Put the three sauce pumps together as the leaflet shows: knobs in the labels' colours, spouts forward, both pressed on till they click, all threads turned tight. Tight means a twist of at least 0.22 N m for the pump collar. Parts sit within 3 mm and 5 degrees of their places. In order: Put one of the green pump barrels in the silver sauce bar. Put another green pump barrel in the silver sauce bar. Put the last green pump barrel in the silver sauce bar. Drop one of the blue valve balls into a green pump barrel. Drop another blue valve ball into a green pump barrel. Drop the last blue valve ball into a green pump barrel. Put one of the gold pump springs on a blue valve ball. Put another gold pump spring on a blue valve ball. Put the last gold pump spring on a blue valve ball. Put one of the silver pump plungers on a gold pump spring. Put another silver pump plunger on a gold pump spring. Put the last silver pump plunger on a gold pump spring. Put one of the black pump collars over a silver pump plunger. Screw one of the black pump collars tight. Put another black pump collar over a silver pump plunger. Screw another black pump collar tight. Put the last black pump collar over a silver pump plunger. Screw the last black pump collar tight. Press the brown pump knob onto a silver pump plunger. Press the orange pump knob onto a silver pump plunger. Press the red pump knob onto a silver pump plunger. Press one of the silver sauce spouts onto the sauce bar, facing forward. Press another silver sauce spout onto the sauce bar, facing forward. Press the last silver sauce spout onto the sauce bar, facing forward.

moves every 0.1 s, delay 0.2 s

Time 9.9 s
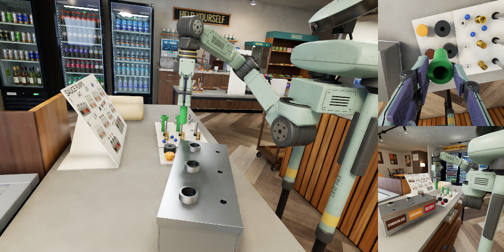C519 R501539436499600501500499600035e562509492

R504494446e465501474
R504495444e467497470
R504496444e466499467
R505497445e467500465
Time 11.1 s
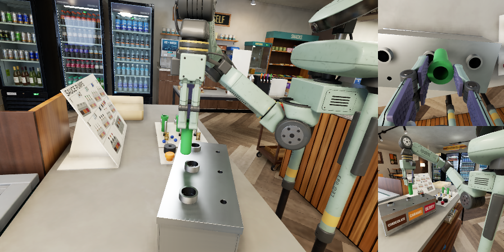C519 R505536365500600501500499600035e525508444

R504499448e491508448
R502500459
R502500470
R502500485
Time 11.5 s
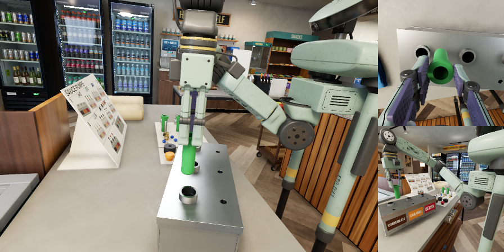C519 R507535343500600501500499600035e521509423

R500500496
hold
hold
R501505500
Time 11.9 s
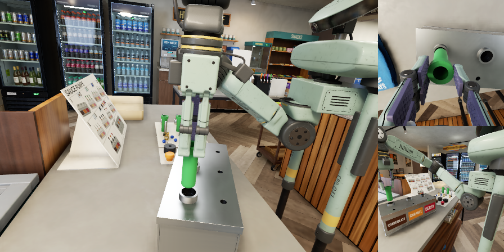C519 R507535337499600500499500600035e521509419

R502511499
R501512499
R500509500
R500508500
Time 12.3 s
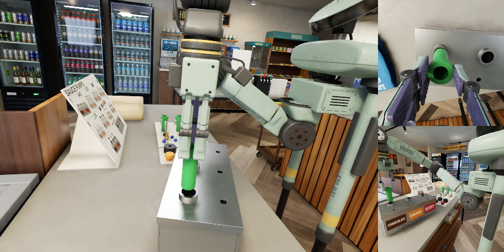C519 R507538337499600500499500600035e520511420

R500507500
R499505500
hold
R500500500
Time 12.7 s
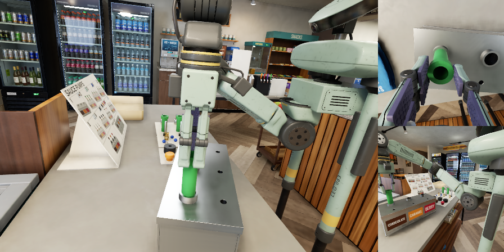C519 R507541337500600500499500600035e519512421

hold
R500501500
R500510500
R500520500
